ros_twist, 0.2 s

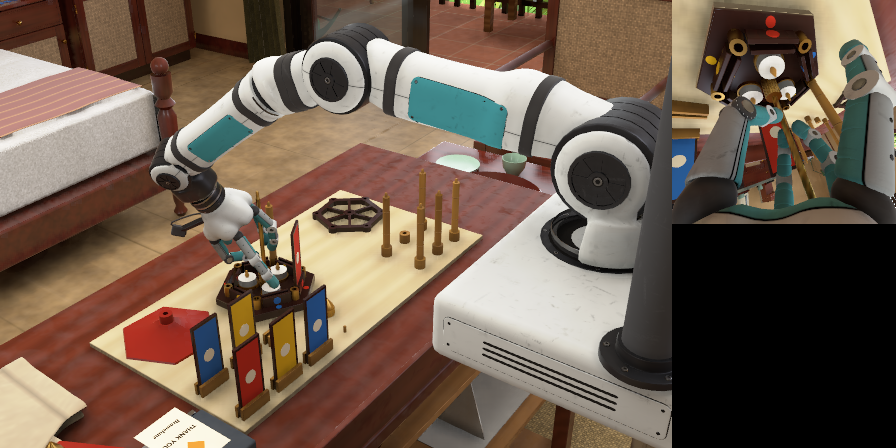R 693 -68 112, -18 -52 -83, -27 -79 55, 20, tips 0 -16 143, 91 -30 144, 11 15 146, -11 16 147, -92 -30 144. Base. Camera -240 844 875, 56 -67 -49, -78 -62 -4

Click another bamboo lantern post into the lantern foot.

twist: {linear: {x: -0.002, y: -0.001, z: 0.157}, angular: {x: 0.28, y: -0.10, z: 0.01}}
gripper: {position: 0.035}
thumb: {thumb_x: 0.000, thumb_y: -0.007, thumb_z: 0.006}
index: {index_x: 0.047, index_y: -0.012, index_z: -0.029}
middle: {middle_x: 0.000, middle_y: 0.000, middle_z: 0.000}
ring: {ring_x: 0.000, ring_y: 0.000, ring_z: 0.000}
little: {little_x: -0.037, little_y: -0.012, little_z: -0.029}
cmd_vel: {linear: {x: 0.000, y: 0.000}, angular: {z: 0.00}}
